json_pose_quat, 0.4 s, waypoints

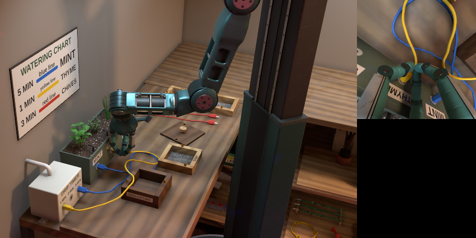R 365 -168 54, 0 -1 -100, 51 86 0, 0, tips 0 -13 153, 4 2 153, -6 3 154. Base. Camera 838 1217 1042, -38 -78 -50, -91 41 6
{"arm": {"position": [0.365, -0.168, 0.054], "rotation": [0.003, 0.266, 0.964, -0.003], "gripper": 0.000, "thumb": [0.000, -0.013, 0.153], "index": [0.004, 0.002, 0.153], "middle": [-0.006, 0.003, 0.154]}, "base": [0.000, 0.000, 0.000]}

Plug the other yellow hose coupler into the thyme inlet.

{"arm": {"position": [0.381, -0.180, 0.056], "rotation": [0.022, 0.266, 0.964, -0.009], "gripper": 0.026, "thumb": [0.000, 0.010, 0.139], "index": [-0.024, -0.014, 0.130], "middle": [0.023, -0.013, 0.130]}}
